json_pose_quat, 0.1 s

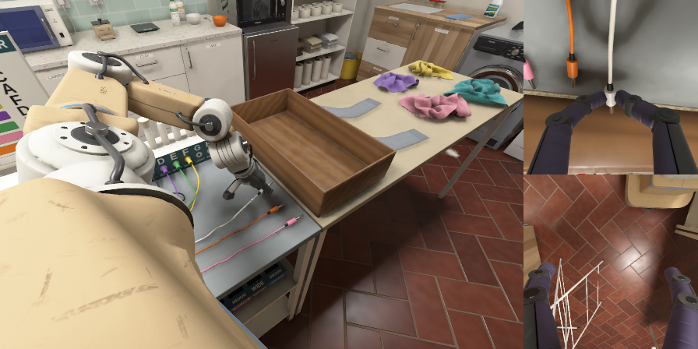R 365 -367 252, 0 0 -100, 0 100 0, 126, tips 0 -74 146, 0 74 147. L 344 468 58, 44 11 -89, -24 97 0, 7, tips 0 12 145, 0 -12 146. Base. Head 55 44. Camera 65 68 589, 41 59 -70, 82 -57 0
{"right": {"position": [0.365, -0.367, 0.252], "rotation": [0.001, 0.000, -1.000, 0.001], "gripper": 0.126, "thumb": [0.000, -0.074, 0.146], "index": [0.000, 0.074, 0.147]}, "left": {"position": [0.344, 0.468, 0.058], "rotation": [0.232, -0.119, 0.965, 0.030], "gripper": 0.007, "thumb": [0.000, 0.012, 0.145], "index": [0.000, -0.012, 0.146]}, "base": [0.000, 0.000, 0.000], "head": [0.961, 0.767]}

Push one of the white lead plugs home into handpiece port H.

{"left": {"position": [0.340, 0.488, 0.070], "rotation": [0.229, -0.195, 0.953, 0.048], "gripper": 0.000, "thumb": [0.000, -0.004, 0.137], "index": [0.000, 0.011, 0.134]}, "head": [0.959, 0.767]}
